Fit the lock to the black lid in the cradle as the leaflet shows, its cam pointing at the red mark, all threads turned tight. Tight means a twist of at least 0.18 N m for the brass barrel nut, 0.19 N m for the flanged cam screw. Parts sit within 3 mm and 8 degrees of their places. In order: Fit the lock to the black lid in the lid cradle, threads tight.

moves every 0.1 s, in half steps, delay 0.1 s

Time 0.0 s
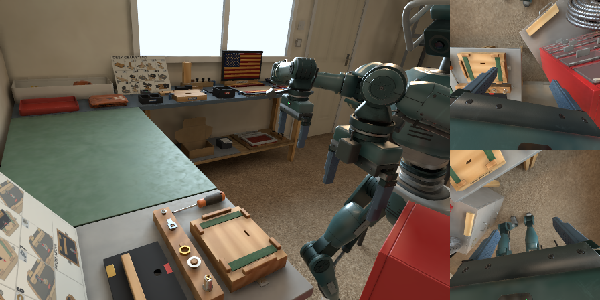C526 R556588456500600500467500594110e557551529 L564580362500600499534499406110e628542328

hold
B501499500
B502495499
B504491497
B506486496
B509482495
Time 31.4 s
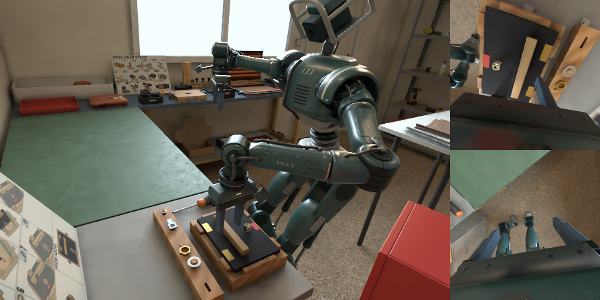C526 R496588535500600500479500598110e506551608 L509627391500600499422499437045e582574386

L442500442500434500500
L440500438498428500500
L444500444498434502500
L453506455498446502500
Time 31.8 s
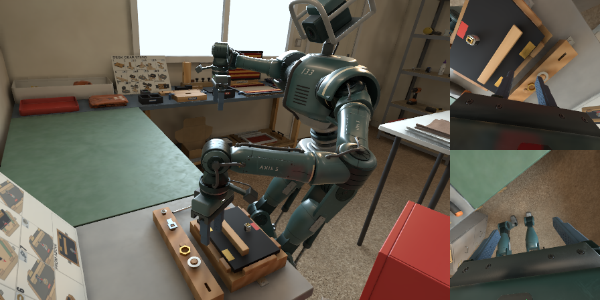C526 R496588535500600500479500598110e506551608 L497627378501600499461499408045e569575390

L467518467500460502500
L479528479500476500500
L490534490498490500500
L496528496
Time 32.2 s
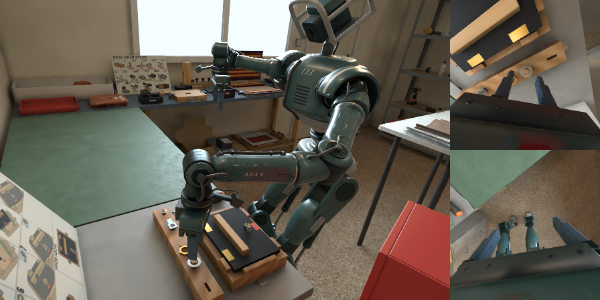C526 R496588535500600500479500598110e506551608 L491631372501600499486499401045e562576394

L500514498
hold
hold
hold
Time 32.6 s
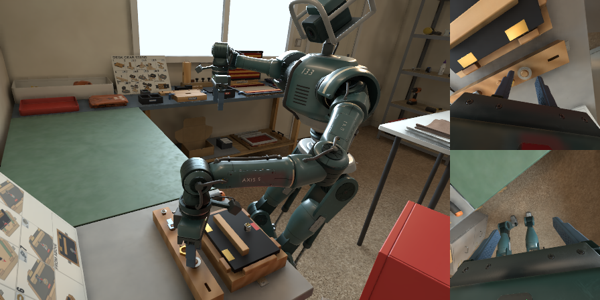C526 R496588535500600500479500598110e506551608 L491634372500600498486498401045e562577395

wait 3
L502510502
L502520502
L500524502
L500524500
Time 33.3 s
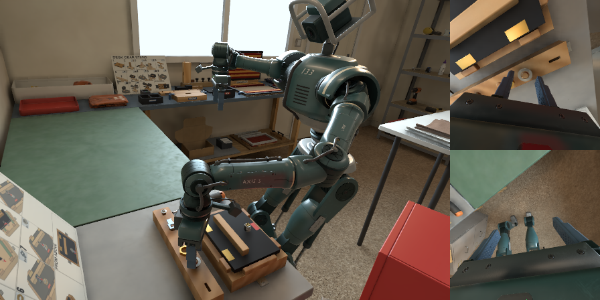C526 R496588535500600500479500598110e506551608 L491636372500600498486498401045e562578395

L500516500
hold
hold
L500498500500500500460
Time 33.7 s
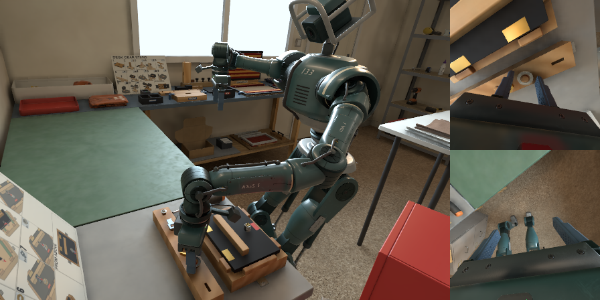C526 R496588535500600500479500598110e506551608 L491639372501600498486498401045e562579395

L500498500502500500460
L500500500502500500460
L500500500500500500467
hold
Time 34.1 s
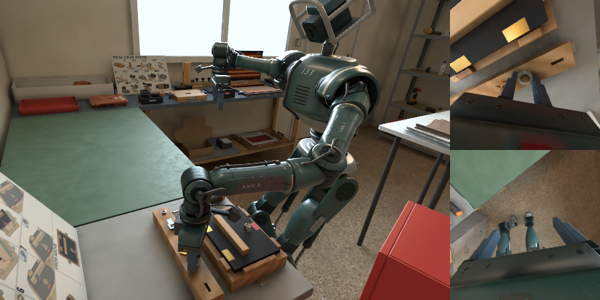C526 R496588535500600500479500598110e506551608 L491639372501600499486499401031e562579395

hold
hold
hold
L500482500
L502462502500498500500
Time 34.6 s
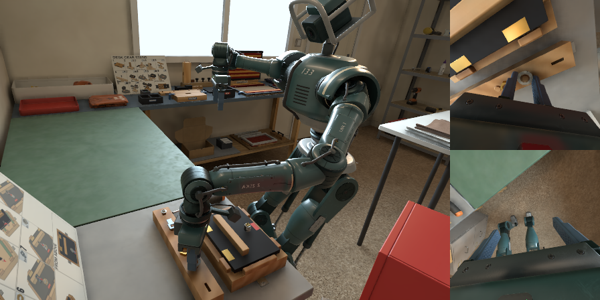C526 R496588535500600500479500598110e506551608 L491637372501600499486499401030e562579395

L508450506500494500500
L518450515500486500500
L537466531500472500500
L557488548500458500500
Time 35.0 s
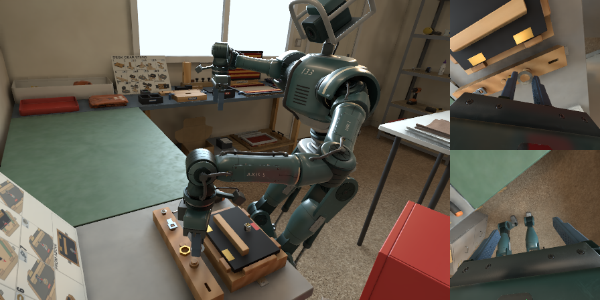C526 R496588535500600500479500598110e506551608 L495628376500600498497498400030e568576391

L572498560502448500500e581496471
L580500569502442500500e583488473
L584500573502438498500e579480476
L582502571502438498500
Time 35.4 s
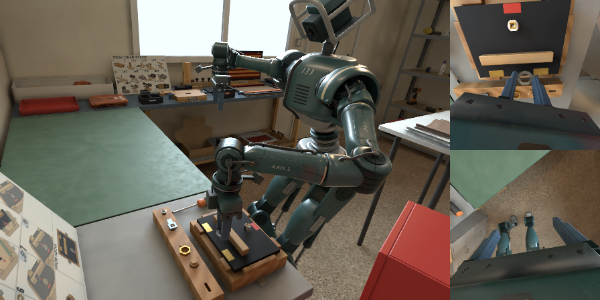C526 R496588535500600500479500598110e506551608 L511627390500600498538498408030e586574386

L572502562502446500500
L556506550502458500500
L535514531502474500500
L517524517500486498500
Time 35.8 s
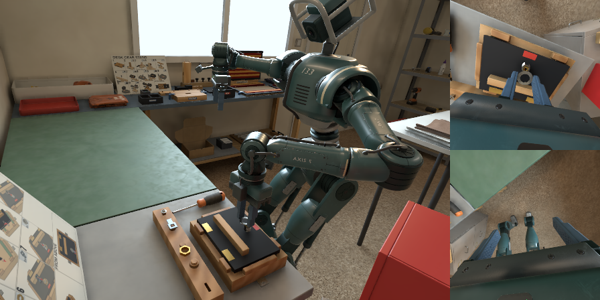C526 R496588535500600500479500598110e506551608 L523629401500600498565499424030e596570383

L506518506
hold
hold
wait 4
L500502498502500502500
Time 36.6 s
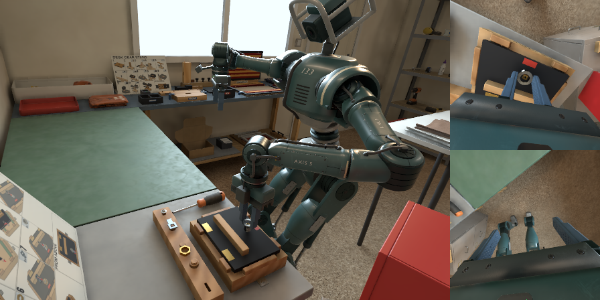C526 R496588535500600500479500598110e506551608 L524631402501600498566498425030e596570384

L500504498
L500510498
L500518500
L500522500
